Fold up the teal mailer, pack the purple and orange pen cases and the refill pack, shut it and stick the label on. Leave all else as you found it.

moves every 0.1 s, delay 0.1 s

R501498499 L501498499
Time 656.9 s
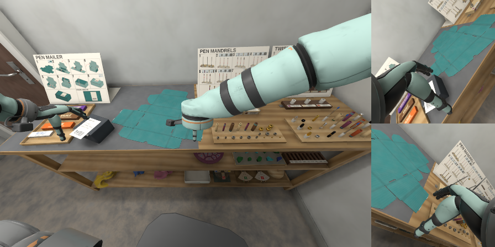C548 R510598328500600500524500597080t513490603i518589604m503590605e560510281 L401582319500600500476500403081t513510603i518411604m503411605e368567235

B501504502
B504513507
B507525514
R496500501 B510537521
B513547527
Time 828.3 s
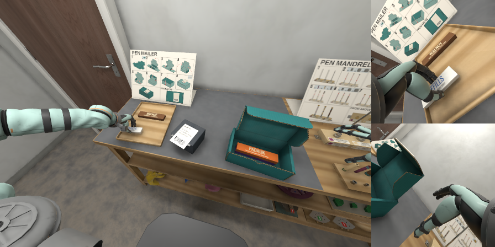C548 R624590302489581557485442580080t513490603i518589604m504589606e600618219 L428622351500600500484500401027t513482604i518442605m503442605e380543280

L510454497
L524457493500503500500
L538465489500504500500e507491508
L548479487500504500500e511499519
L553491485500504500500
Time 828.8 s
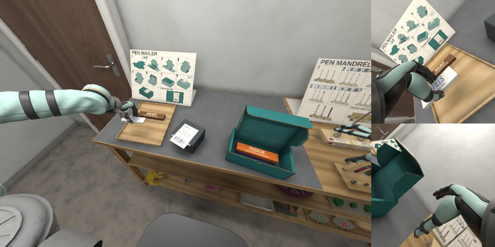C548 R623590302489581557485442580080t513490603i518589604m504589606e601618219 L441601348500600501479501402027t513482605i517442605m503443605e380535279

L554497484499504500500
L554499483500504500500
L554498483500504499500
L554498483500504499500
L554498483500504500500e539506535
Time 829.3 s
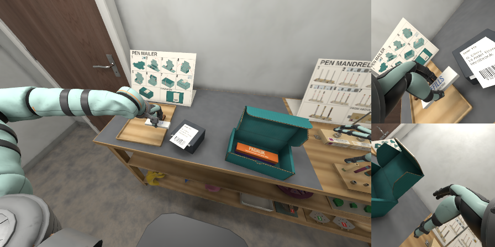C548 R623590302489581557485442580080t513490603i518589604m504589605e600618219 L471600340500600500472500404027t513482605i517442605m503443605e391541295

L554498483500504500500
L554498484500504499500
L554498483500504499500
L554498483500504500500
L553499482500504500500
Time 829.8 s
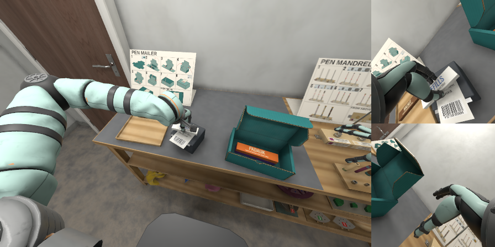C548 R623590301489581557485442580080t513490603i518589604m504589606e600618219 L501600331500600500465500406027t513482605i517442605m503443605e416543313

L552499478500503499500t500485497i500509498m501506498
L549499474500502499500
L547500470
L545502468501501499500
L545502469
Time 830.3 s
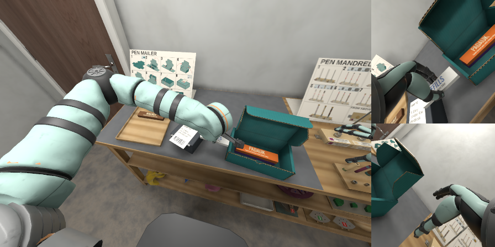C548 R623590301489581557485442580080t513490603i518589604m504589605e600618219 L529600317499600500461499408027t512482605i517443605m504443605e447544319

L547501471500500499500
L550501477
L552501483
L550501487
L544500490
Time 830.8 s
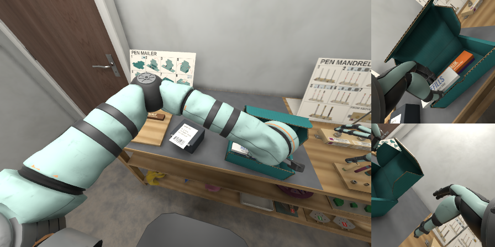C548 R623590301489581557485442580080t513490603i518589604m504589605e600618219 L557602305499600500461499408027t512482605i518443605m504443605e477544312

L525499495
L506498499
hold
hold
hold
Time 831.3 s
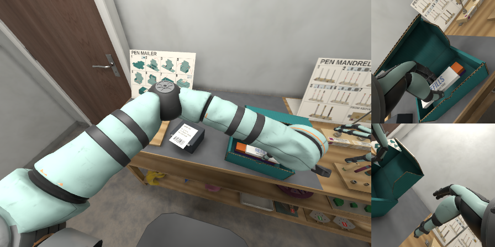C548 R623590302489581557485442580080t513490603i518589604m504589605e600618219 L567603303500600500461500408027t512482605i518443605m504443605e488546306

hold
L506503512
L511509524
L510515524
L506519518
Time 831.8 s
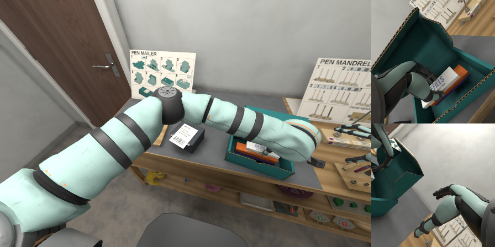C548 R623590302489581557485442580080t513490603i518589604m504589606e600618219 L570606310500600500461500408027t512482605i518443605m504443605e488549305

L503519510
L501516505
L499513502
L499510499
L499505499
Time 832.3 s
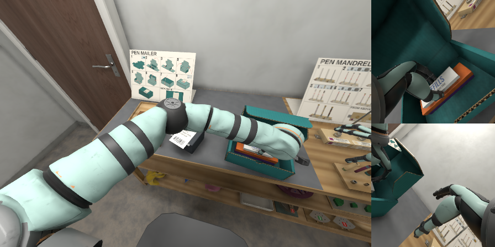C548 R623590301489581557485442580080t513490603i518589604m504589605e600618219 L572616314500600500461500408027t512482605i518443605m504443605e490557304

hold
hold
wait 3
L497498499
hold
hold
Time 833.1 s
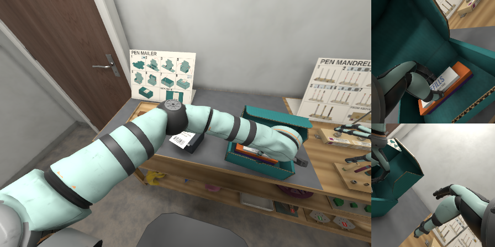C548 R623590301489581557485442580080t513490603i518589604m504589605e600618219 L572617314500600500461500408027t512482605i518443605m504443605e489558304

hold
Rt500505501i500496501m500495500 Lt501493499i500504499m500503499
Rt500510501i500490501m500489500 Lt500501500i500501500m500501500
Rt500510501i500490501m500489500 Li500499500m500499500
Rt500512500i500488500m500489500 Lt500501500i500498500m500498500
Rt500512500i500489500m500488500 Lt500501500i500497500m500497500
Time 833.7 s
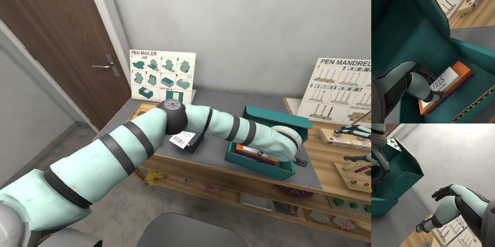C548 R623590301489581557485442580069t513498605i518580606m504580605e600618219 L572617314500600500461500408030t512484605i518442606m504442606e489558304

Rt500511500i500489500m500488500 Lt500502500i500497500m500497500
Rt500512500i500489500m500488500 Lt500507500i500491500m500492500
Rt500504500i500498500m500499500 Lt500511500i500487500m500487500
Rt501515498i499491499m500496499 Lt501515500i500484500m500484500
Rt500501500i500496500m500496500 Lt501517499i500483499m500483499
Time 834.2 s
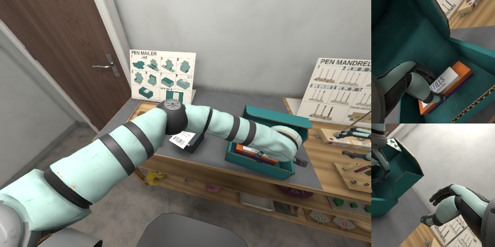C548 R623590301489581557485442580037t513514605i518564606m504564606e600618219 L572617314500600500461500408046t512491605i518432606m503433606e489558304

Rt500501500i500497500m500498500 Lt501516498i500486499m500483499
Rt500511497i500491498m500494499 Lt500510498
Rt499500500i500501500m500499500 Li500495499m500494500
Ri500502500
hold
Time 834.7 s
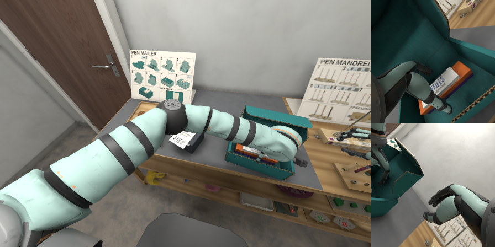C548 R623590301489581557485442580021t513524603i518556605m504559605e600618219 L572617314500600500461500408081t513510603i518412605m503411605e489558304

hold
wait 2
L499497500
L499494499
L498490498
L498484498
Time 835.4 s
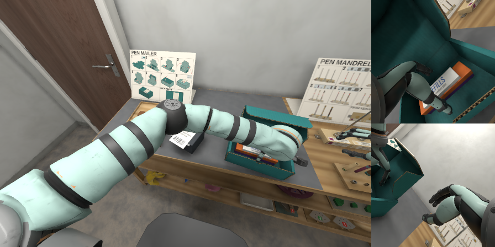C548 R623590301489581557485442580029t512519604i518560605m504561605e600618219 L572616314500600500461500408081t513511603i518411604m503410605e489557304

L496478495
L493474489
L487474479501501500500
L479476466503502499500
L476472463505504498500
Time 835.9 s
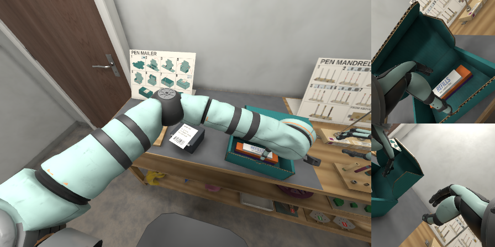C548 R623590301489581557485442580029t512519604i518560605m504561605e600618219 L569605309501600501460501408081t513511603i518411604m503410605e487550306

L479463470507505497500
L485455481508506496500
L491450491509506496500
R492500492503497501500 L497451506510505495500
R481502478508493503500 L503459523510504495500
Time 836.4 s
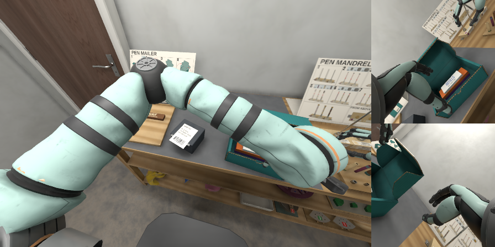C548 R623590302489581557485442580029t512519604i518560605m504561605e600618219 L560584296509598515452517414081t513511603i518411604m503410605e481533308

R474504469512489505500e473516477 L506471536508503496500
R471505467513488505500e469515477 L509482544507503496500
R471506467513488505500e470513476 L511497546505502496500
R472506467513487505500e471510476 L513514543503501498500
R472506467513487506500e472507475 L511525530
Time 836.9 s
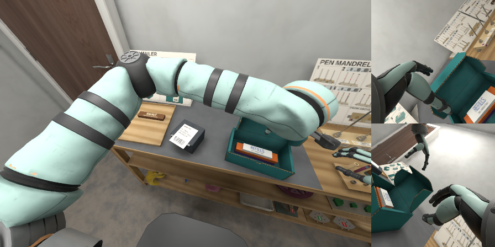C548 R610593287472567569477426563029t512518604i518560605m504561605e586625207 L565571317518595527449533420081t513511603i518411604m503410605e475534312

R472505466513487506500e477502466 L505530513501500499500
R477503473511490504500e487498468 L500525502
R488500487e496498484 L498511499
R496499497501498501500
hold
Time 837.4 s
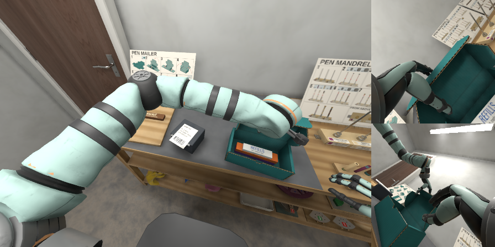C548 R598595273455550574473413542029t512518604i518560605m504561605e575626193 L568583325518594529449534421081t513511603i518411604m503410605e476544313

hold
hold
L499498498
R497498498 L499498498
R497498498
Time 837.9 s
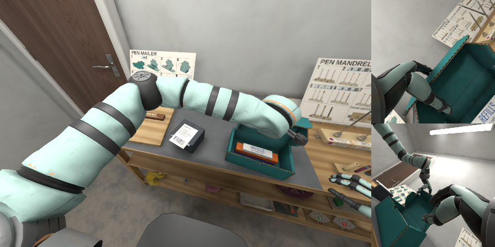C548 R598595273454550574474413542029t512518604i518560605m504561605e576626193 L569583325518594529449534421081t513511603i518411604m503410605e476544312

hold
hold
L499500497
L498501494
R497498500500499500500 L494500487
R494498501e502498495 L490500479
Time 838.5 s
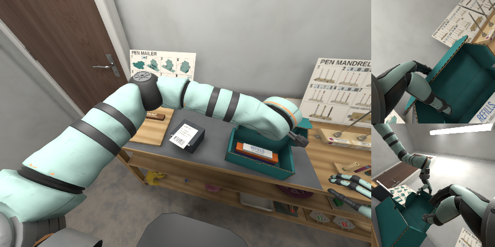C548 R597595273454550573474413542029t512518604i518560605m504561605e576626192 L568584324518594529449534421081t513511603i518411604m503410605e476544312

R489498503e500497491 L488503475499500500500
R484498505e498498491 L488506473498500501500
R477499508e496499490 L488510474497500502500
R471499511e495499490 L489513476496500503500i500503501
R464498514e494498490 L491515479494500504500
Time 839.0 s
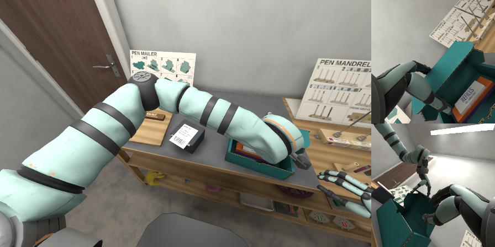C548 R590595276453550573473413542029t512518604i518560605m504561605e575625188 L563587311518595527449532420081t513511603i518408603m503410605e476544313

R460498516e493499493 L494515483492500506500i500504502
R461498515e495499495 L501509488491500506500
R466499514e499500497 L506503492491500506500i500504501
R480507516e499502505 L505501494493500505500i501503501
R494514518e498505512 L501502496495500503500
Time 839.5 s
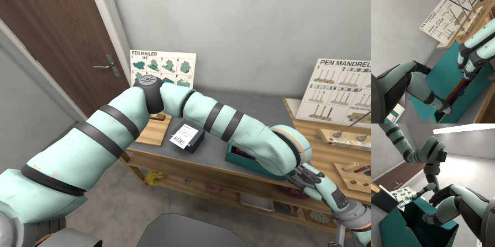C548 R571595284454550573473413542029t512518604i518560605m504561605e573625185 L562593303509599513447516417081t513511603i517412604m503410605e479545311

R499517515e501503509 L499502498497500502500
R501517510e506500502 L498502498498500502500i502499500
R503515508e505500502 L497502497
R503512508 L497503496i501498499
R502509507 L498504496
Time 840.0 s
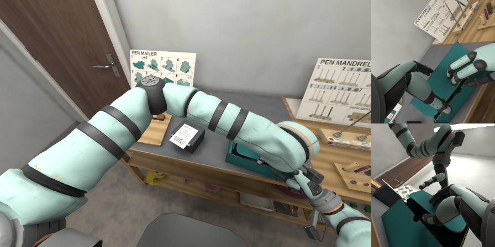C548 R570604292453549573473413542030t512518604i518560605m504562606e573626188 L562595301504600508447509416081t513511603i518413605m503410605e480546311

R501507505 L498504496i500499499
R499507501m499499500 L497505495i500498499
R498508498 L497507494i500497499
R498508497 L497508495
R498506495e500498493 L497507495i500497499
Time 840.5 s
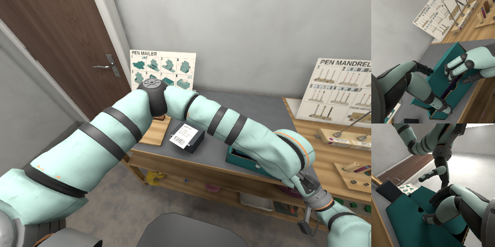C548 R570610294453550573473413542029t512518604i518560605m504560605e572626189 L561598299505600508447509416081t513511603i518412605m503410605e481547310

R499501486e501495484 L497508495
R502495477 L497510495
R513491474 L497510495
R525488475499500499500 L497510496499500500500i500501500
R528485481494499496500 L498511497m500502500
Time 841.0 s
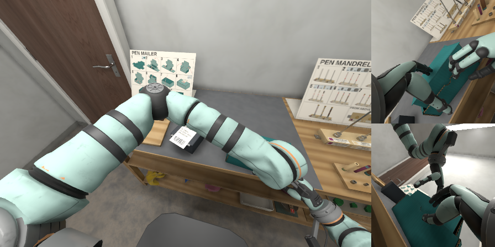C548 R573610285454550573473413542029t512518604i518560605m503560605e572623181 L560604297504600508447509416081t513511603i518409603m503409605e481550310

R525482489489497493500 L498511497
R521482495486496491500 L498509498i500501500m500503500
R519484498486496490500 L499507499i500501501m500503501
R516485501487497489500 L499505499m500504501
R514486504487497489500 L497501499
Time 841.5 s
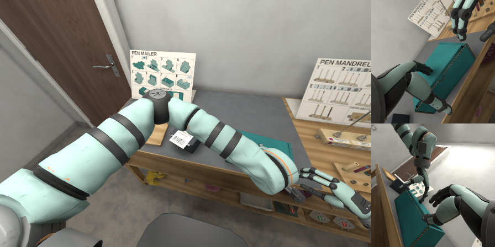C548 R587602279458570558459428557029t512518604i518560605m503560605e597610176 L560609296505600508447509416081t513511603i518410604m503409604e481554310

R513487506487496490500 L494484500501501499500m501503501
R512488507487496489500 L488468502504501497500m501503501
R510488508487497489500 L471468511511501492500m500499500
R509489509487497489500 L456475522518501488500
R509489510486496489500 L451481526520502488500
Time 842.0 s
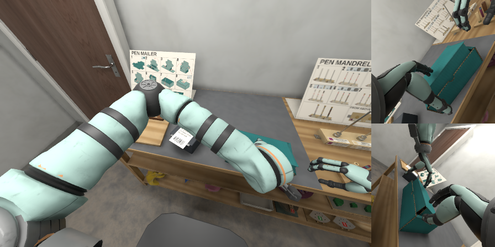C548 R595597282471589535443455568029t512518604i518560605m503560605e620590183 L553600298511598516446519418081t513511603i518411604m504412606e474548313

R508489509488497490500 L455485523518502489500m500499500e455496511
R505493505493498493500 L473491513510501493500
R502497500 L492496503503500498500
R501498498500500500500
R500499498
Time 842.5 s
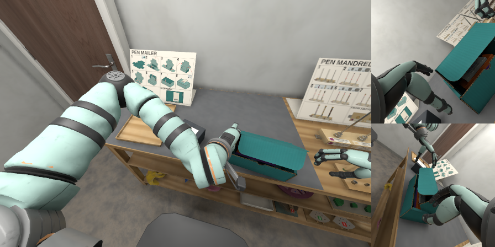C548 R600593285484597518434476571029t512518604i518560605m503560605e630573191 L537593308527588538450547427081t513511603i518411604m503410605e456546318

hold
L497499500 B499500500
B492498500
B478494499
B464490498
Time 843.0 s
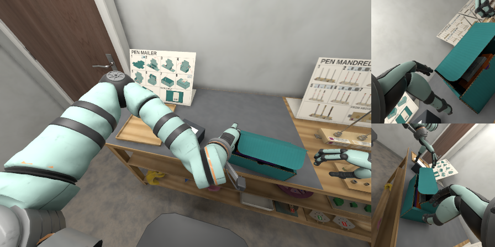C549 R600594284484597517434476572029t512518604i518560605m503560605e630573190 L537594308527589538450546427081t513511603i518411604m503410605e456546317

B455488498
B450486498
B450486498
B456488499
B468491499
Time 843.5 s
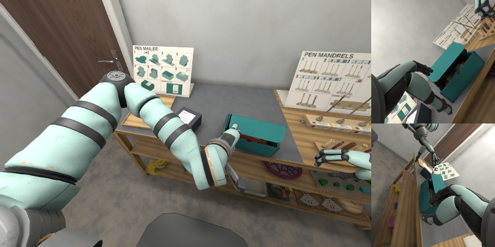C548 R600593285483597518434475571029t512518604i518560605m503560605e629574193 L537593308527588539449547428081t513511603i518411604m503410605e456546320

B482495499
hold
hold
hold
hold
